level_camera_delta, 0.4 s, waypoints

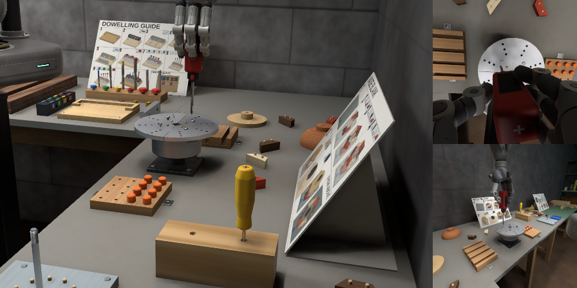R -44 183 1234, -1 100 -7, -19 -8 -98, 37, tips 0 -26 174, 30 20 176, 0 34 179, -30 22 177. Camera 478, 1 33 95, 100 -3 0

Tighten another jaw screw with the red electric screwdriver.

R500505501499502500485t500512497i500500501m500483496r500496499
